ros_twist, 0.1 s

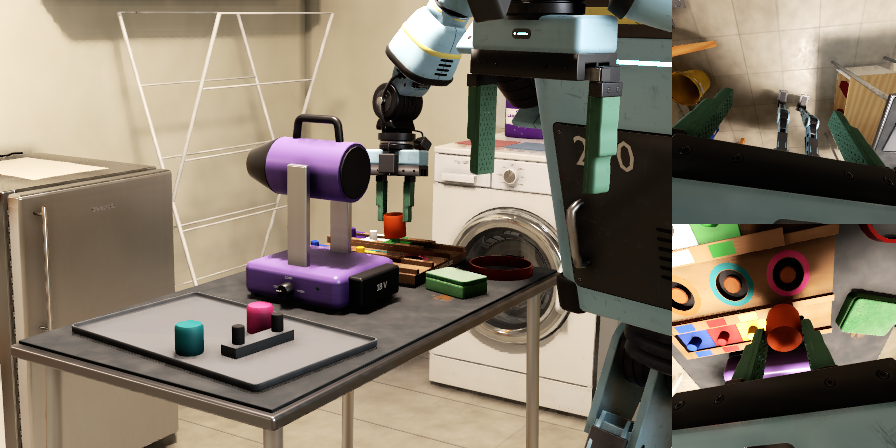R -88 -668 112, 10 10 -99, -44 90 5, 39. L 526 215 360, 0 0 -100, 0 -100 0, 110. Base. Camera 1165 781 483, -60 -78 -20, -79 61 0

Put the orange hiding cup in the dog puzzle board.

right_twist: {linear: {x: 0.029, y: -0.238, z: -0.011}, angular: {x: -0.15, y: 0.15, z: -0.11}}
right_gripper: {position: 0.031}
left_twist: {linear: {x: 0.000, y: 0.000, z: 0.000}, angular: {x: 0.00, y: 0.00, z: 0.00}}
left_gripper: {position: 0.110}
cmd_vel: {linear: {x: 0.000, y: 0.000}, angular: {z: 0.00}}
